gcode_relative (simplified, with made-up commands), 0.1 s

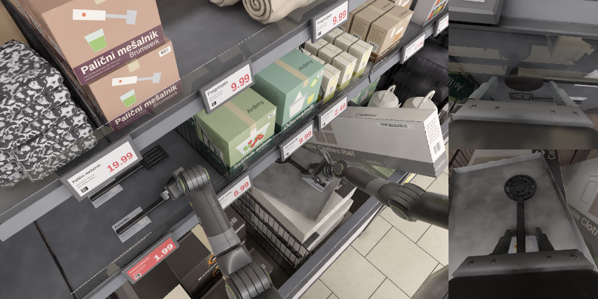R 644 -385 813, 68 7 -73, 11 -99 0, 50. L 789 136 1135, 56 0 -83, 1 100 0, 109. Camera 271 322 2039, 47 -34 -81, -65 -76 -6

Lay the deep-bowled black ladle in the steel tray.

T2 G91 G1 X0.0 Y0.0 Z0.0 A0.0 B0.0 C0.0 S69.5
